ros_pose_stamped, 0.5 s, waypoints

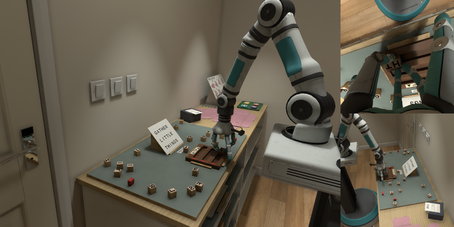R 386 -163 63, 0 -2 -100, 95 30 -1, 28, tips 0 -22 148, 105 -35 135, 12 17 146, -12 20 148, -105 -34 135. Base. Camera 122 889 566, 45 -84 -30, -88 -48 3
pose: {position: {x: 0.3865, y: -0.1626, z: 0.0627}, orientation: {x: 0.590, y: 0.808, z: -0.010, w: 0.005}}
gripper: {position: 0.0281}
thumb: {thumb_x: 0.0000, thumb_y: -0.0221, thumb_z: 0.1479}
index: {index_x: 0.1054, index_y: -0.0348, index_z: 0.1354}
middle: {middle_x: 0.0115, middle_y: 0.0166, middle_z: 0.1464}
ring: {ring_x: -0.0125, ring_y: 0.0204, ring_z: 0.1479}
little: {little_x: -0.1052, little_y: -0.0342, little_z: 0.1347}
base: {forward: 0.0000, left: 0.0000, turn_left: 0.000}

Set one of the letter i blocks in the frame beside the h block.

pose: {position: {x: 0.5036, y: -0.0283, z: 0.0720}, orientation: {x: 0.476, y: 0.880, z: -0.008, w: 0.001}}
gripper: {position: 0.0426}
thumb: {thumb_x: 0.0000, thumb_y: -0.0293, thumb_z: 0.1469}
index: {index_x: 0.1119, index_y: -0.0361, index_z: 0.1300}
middle: {middle_x: 0.0170, middle_y: 0.0239, middle_z: 0.1465}
ring: {ring_x: -0.0163, ring_y: 0.0242, ring_z: 0.1470}
little: {little_x: -0.1119, little_y: -0.0362, little_z: 0.1296}
